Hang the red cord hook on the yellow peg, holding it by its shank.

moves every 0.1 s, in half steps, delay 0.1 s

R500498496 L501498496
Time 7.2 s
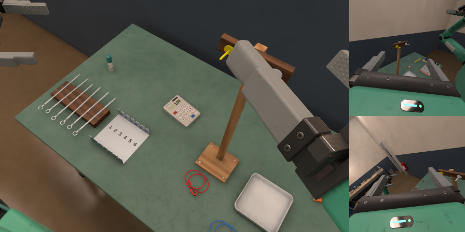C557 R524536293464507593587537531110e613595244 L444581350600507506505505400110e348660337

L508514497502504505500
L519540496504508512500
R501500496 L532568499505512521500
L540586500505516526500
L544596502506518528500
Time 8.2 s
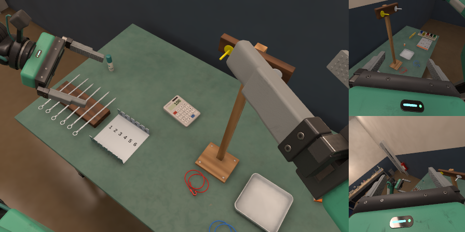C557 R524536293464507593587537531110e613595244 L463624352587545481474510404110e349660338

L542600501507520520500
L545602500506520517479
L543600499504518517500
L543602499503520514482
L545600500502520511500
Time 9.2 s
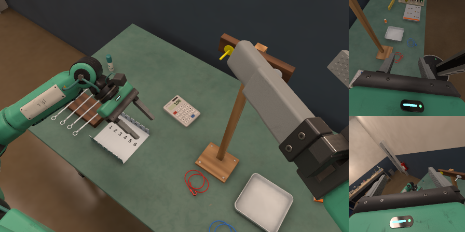C557 R525536293464507593587537531110e613595244 L486677352564563455439506421055e371678343

L546596498500520504500
L546596498500520504496
L546598498500518504500
L544596497499518502500
L544596497499518502500
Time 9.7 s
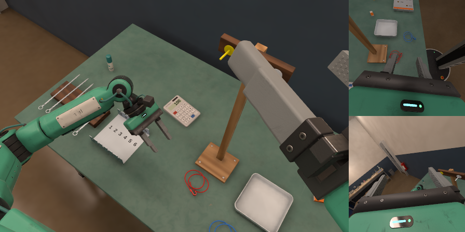C557 R525536293464507593587537531110e613595244 L498703352553563444426504433050e386687343

L545596496499520502500
L545598496500520504500
L545598496500518504500e577524495
L545592496501518503500e578522493
L541590494499516502500
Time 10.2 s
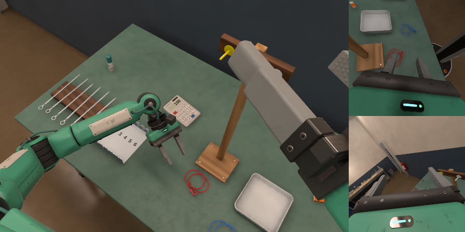C557 R525536293464507593587537531110e613595244 L509726352542564436416501446050e404693342

L536580496501514503500
L529566498501512503500
L519542496502508501500
hold
hold
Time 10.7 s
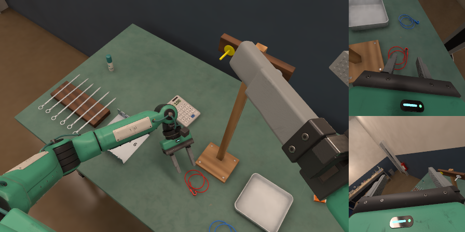C557 R525537293464507593587537531110e613595244 L516741351535564432411500454050e416695341

L498496499500500500500
L498498499
L501502496500500500472
L505514481
L511528466
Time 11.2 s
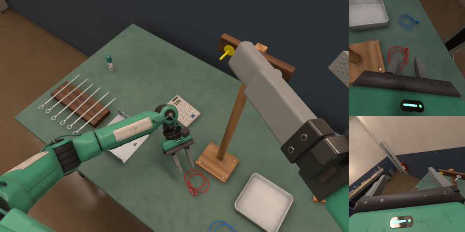C557 R525536293464507593587537531110e613595244 L517743349535565432411500454022e417695341

L515540456500502500500
L515546454
L512548457
L511544466
L507534475
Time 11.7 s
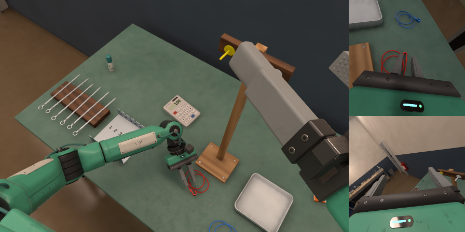C557 R525536293464507593587537531110e613595244 L521754339534564432411500455022e420700335

L505526482500502500500
L500514489
L499504497
hold
hold
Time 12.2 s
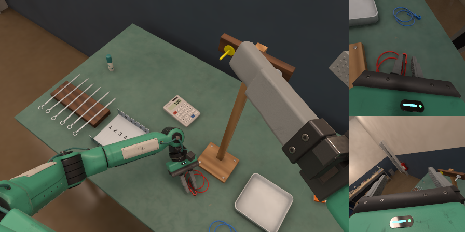C557 R525536293464507593587537531110e613595244 L521757337534564431410500456022e421701334

hold
hold
L498496499
L496496499
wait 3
L499498497500500500492
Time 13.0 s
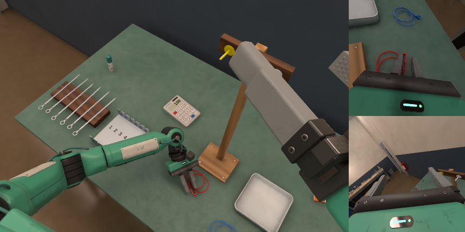C557 R525536293464507593587537531110e613595244 L521757337534564431410500456022e421701334

L499500497
L501504496501498498500
L501506496
L499506497500498500500
L499504497
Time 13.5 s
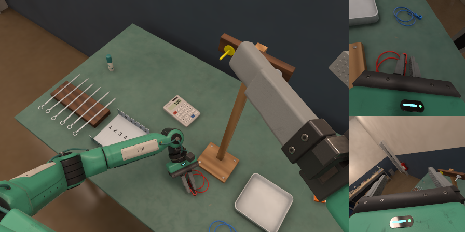C557 R525536293464507593587537531110e613595244 L521759337535564432411500455014e421701333

L499506497
L500506496
L498506495
L498506495
L499508497
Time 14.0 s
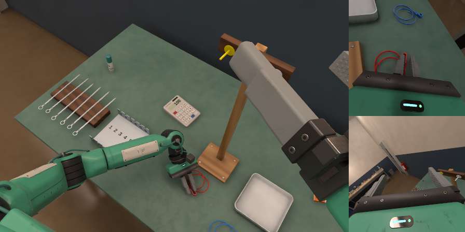C557 R525536293464507593587537531110e613595244 L521761336535564432411500455014e421702333

L499508497
L498498499
hold
hold
hold
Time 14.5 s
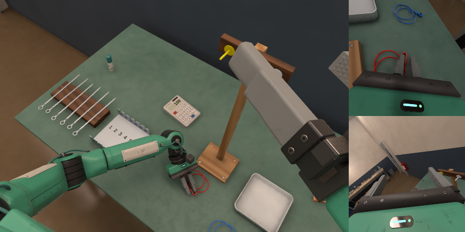C557 R525537293464507593587537531110e613595244 L521761336535564432411500455014e421702333

hold
hold
L499500497500500500486
hold
hold
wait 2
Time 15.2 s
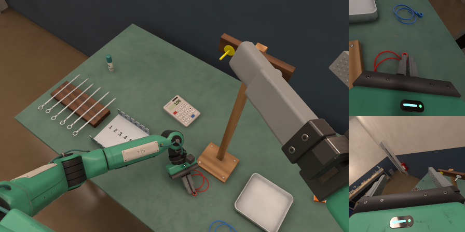C557 R525536293464507593587537531110e613595244 L521761336535564432411500455005e421702333

Le499490513
L498498499e496480526
Le495472535
Le497470535
Le499472532
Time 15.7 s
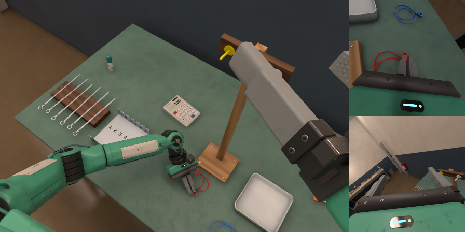C557 R525536293464507593587537531110e613595244 L521761336535564432411500455005e420697339

L498496499
L499492497
L501476498501498498500
L500458500502494494500
L502438501501488487500
